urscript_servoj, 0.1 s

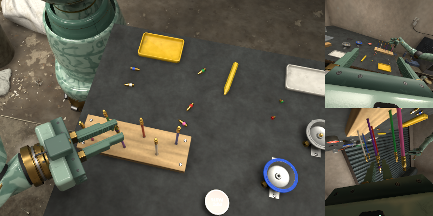R joints 69 26 -14 53 141 -108 -41, 673 -205 131, 15 97 -17, -99 16 0, 18. L joints -4 60 36 139 119 -45 172, 454 257 240, 66 -74 -10, -74 -67 6, 110. Torso joints 204. Camera 861 -238 627, -32 24 -92, 60 80 0
servoj([1.2015, 0.4460, -0.2523, 0.9180, 2.4695, -1.8764, -0.7070]) # right
rq_move(213) # right
servoj([-0.0757, 1.0496, 0.6299, 2.4221, 2.0730, -0.7889, 3.0082]) # left
rq_move(0) # left
set_torso([0.204])

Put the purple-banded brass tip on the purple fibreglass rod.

servoj([1.3614, 0.5043, -0.4790, 1.0325, 2.2722, -1.9468, -0.4588]) # right
servoj([-0.0754, 1.0489, 0.6299, 2.4209, 2.0749, -0.7901, 3.0065]) # left
